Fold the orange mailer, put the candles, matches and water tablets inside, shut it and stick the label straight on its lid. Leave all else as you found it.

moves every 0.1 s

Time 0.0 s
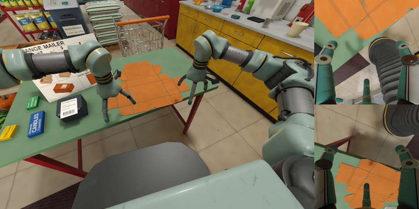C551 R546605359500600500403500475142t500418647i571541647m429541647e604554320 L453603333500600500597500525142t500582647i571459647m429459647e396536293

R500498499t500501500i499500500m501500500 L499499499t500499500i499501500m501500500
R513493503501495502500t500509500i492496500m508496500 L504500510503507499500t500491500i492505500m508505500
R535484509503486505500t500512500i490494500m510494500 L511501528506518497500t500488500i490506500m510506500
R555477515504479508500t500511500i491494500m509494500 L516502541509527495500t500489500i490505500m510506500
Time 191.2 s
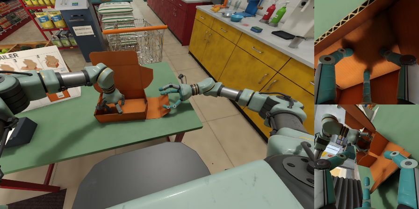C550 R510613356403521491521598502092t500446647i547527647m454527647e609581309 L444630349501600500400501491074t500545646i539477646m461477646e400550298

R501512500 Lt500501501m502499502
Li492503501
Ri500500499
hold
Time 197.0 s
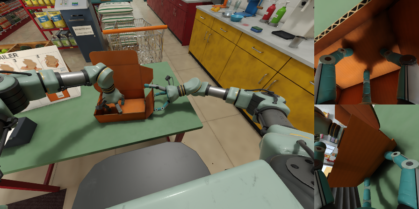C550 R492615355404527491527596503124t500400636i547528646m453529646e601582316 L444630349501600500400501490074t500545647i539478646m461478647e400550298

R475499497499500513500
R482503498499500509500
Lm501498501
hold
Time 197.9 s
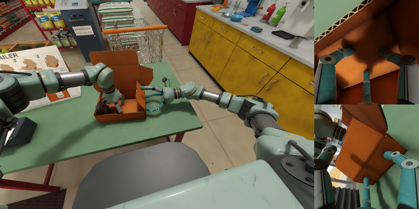C550 R486615354402517491517598502110t500420646i547528646m453527646e596589315 L444630349501600500400501490073t500545647i539478647m461477647e400550298

Rt500512502
Rt500511501 Lt500501500
Rt500510500
hold
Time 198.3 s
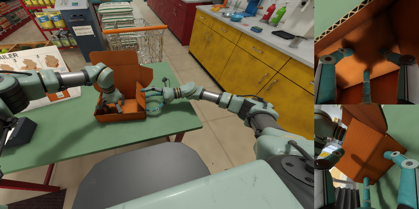C550 R486615354402517491517598502100t500435648i547528646m453527646e596589315 L444630349501600500400501490073t500545647i539478647m461478647e400550298

hold
hold
Li497499501m501497500
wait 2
R495501499501500491500t500508499i494496500m506496500e499481511
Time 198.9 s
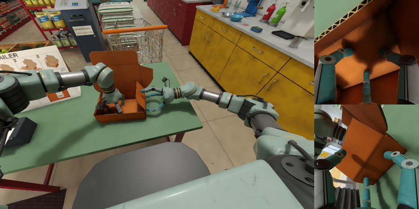C550 R486615354402517490517598502098t500438648i547528646m453527646e596589315 L444630349501600500400501490074t500545647i539477647m461477646e400550298

R493502500502500482500t500515499i485491499m515491499
R491503500503500476500t500521498i477487497m523488497 Lt500502500
R489504499502501476500t500500499i504502501m497503501 Lm501498501
R487503498503504476500i513507501m489507501
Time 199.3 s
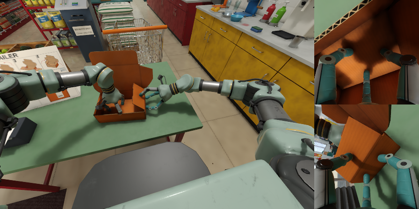C550 R485617355409541491541591504067t500454646i533520645m466520645e595574322 L443630349501600500400501490074t500545647i539478647m461478646e400550298

R486503498504506477500t500490500i518509501m483510501 Lt500501500
R485501498505508478500t500494500m486506501
R485501499505509478500t500496500i501501500m489502501 Lm500497501
R488501499508506477500i498499500m493499501
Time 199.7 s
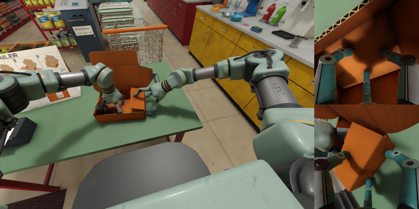C550 R482618355424566501566575504101t500444646i550528646m451536646e585551331 L443630349501600500400501490074t500546646i539478646m461478646e400550298

R492503499513500476500t500505500i494497500m503490501e447433512
R495504499516494474500t500509500i492495500m510486501e453457507
R498504500516492472500e459477505 Li498498501
R499502501515491471500i495496500m509492500e457483504 Lt500501500
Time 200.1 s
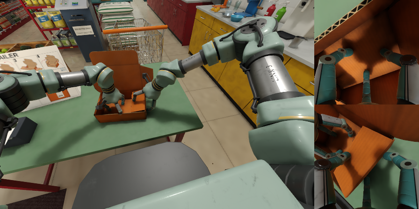C550 R481620355452587512587545521085t500450646i543527647m457525647e569532334 L444630349501600500400501490074t500545646i539478647m461477647e400550298

R500502501513491470500t500504500i496496500m505496500e452485503
R500501501510493475500t500507500i494494500m506496500
R500501500506496484500t500508499i494494499m506496499 Lt500501501
Rt500507499i494494499m506497499
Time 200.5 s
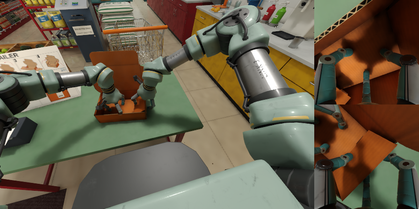C550 R482621355475595520593518532073t500455646i539525646m464521646e555527335 L444630349501600500400501490074t500545646i539477647m461477647e401550298

Rt500507500i493493499m506497499 Lt500501501m500499501
Ri495494499m503499500
Rt500504500m501500500 Lm499499500
Ri498496500m498501501
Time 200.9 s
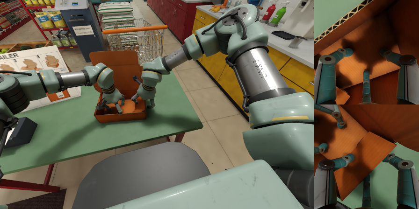C550 R482621355476595520593517532067t500459646i536524646m466520646e554526335 L444630349501600500400501491074t500545647i539477646m461477646e401550298

Rt500501500i499497500 Lt500501500
R500500499i500497500m498501500
R500501499m498501500 Lm499499501
Rt500501500i500497500
hold
Ri500498500m499501500 Li499499501m499500501
hold
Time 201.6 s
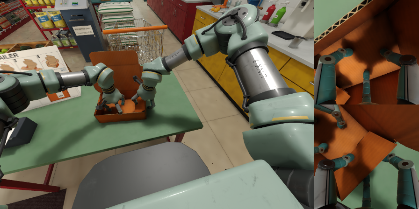C550 R482621355476595520593517532069t500458647i537524646m464521646e554526335 L444630349501600500400501491074t500545647i539477646m461477646e401550298

R500500499501499499500e499504501
R501502499505496491500i500498500e487504501
R502504499509493483500
R503504500512490478500e460496497
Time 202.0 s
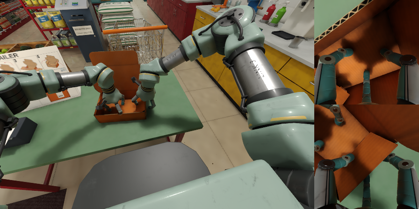C550 R483622355481596523593510535070t500458647i537524646m464521646e550526335 L444630349501600500400501491074t500545647i539478646m461477646e400550298

R504503500513489478500m499500500e461497496
R505504500512487482500e474503498
R506504500510487488500e487506500
R505503500507490494500
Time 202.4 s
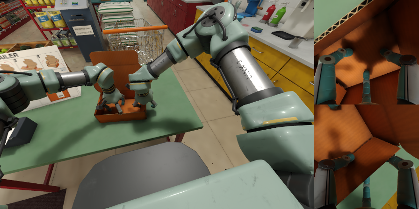C550 R485623356501593538585479549070t500458646i537524646m463521646e540525334 L444630349501600500400501491074t500545647i539477646m461477647e401550298

hold
hold
hold
R504499499503497496500t500501500i501498500 Li500499502
